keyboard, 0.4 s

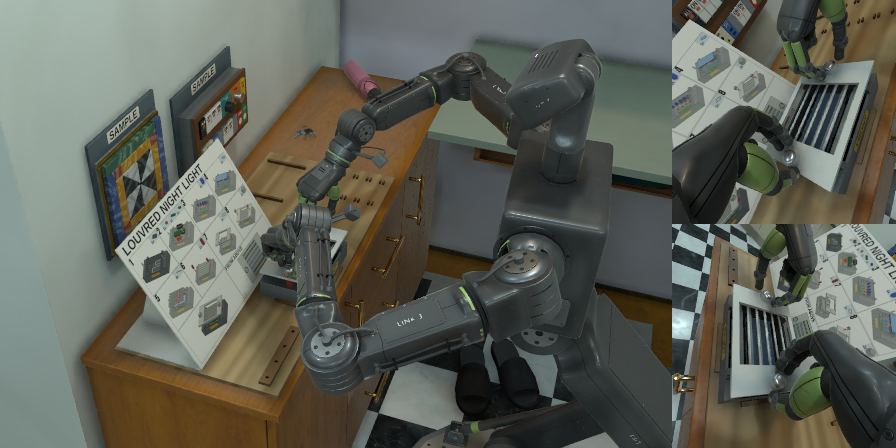R -20 1083 1433, -3 100 -3, -77 -4 -63, 29, tips 15 25 124, 24 69 125, 6 69 125, -10 40 66, -21 39 60. L -77 1081 1278, -3 100 3, 50 4 -86, 29, tips 15 -25 125, 24 -68 125, 6 -69 125, -10 -41 66, -22 -40 59. Base. Camera 1181, 1 61 80, 100 -2 0

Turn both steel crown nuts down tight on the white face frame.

R> q36 x1 thumb 0 2 0 middle 0 -2 0 L> q36 x2 thumb 0 -2 0 index 0 2 0 middle 0 3 0 ring 0 1 0 little 1 1 1
